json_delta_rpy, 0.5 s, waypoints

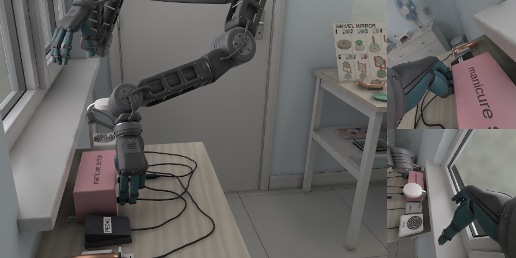R 436 -137 294, 0 0 -100, 100 0 0, 96, tips 15 -12 123, 21 106 124, 4 106 125, -13 107 122. L 653 174 44, 7 -6 -100, -65 -76 0, 7, tips 12 -36 124, 24 -58 126, 6 -59 125, -10 -43 56. Camera 1265 671 539, -82 -43 -39, -47 88 1

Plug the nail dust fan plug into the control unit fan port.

{"right": {"position": {"x": 1.8, "y": -4.0, "z": 1.0}, "rotation": {"roll": -0.2, "pitch": -0.1, "yaw": -0.1}}, "left": {"position": {"x": -3.7, "y": 4.5, "z": 0.2}, "rotation": {"roll": -1.0, "pitch": -0.6, "yaw": -0.7}, "grip": 0.00, "thumb": {"thumb_x": 2.6, "thumb_y": -8.3, "thumb_z": -2.6}, "index": {"index_x": -0.9, "index_y": 6.2, "index_z": -2.0}, "middle": {"middle_x": -0.1, "middle_y": 5.0, "middle_z": -2.0}, "ring": {"ring_x": 0.0, "ring_y": 0.0, "ring_z": -0.1}}}
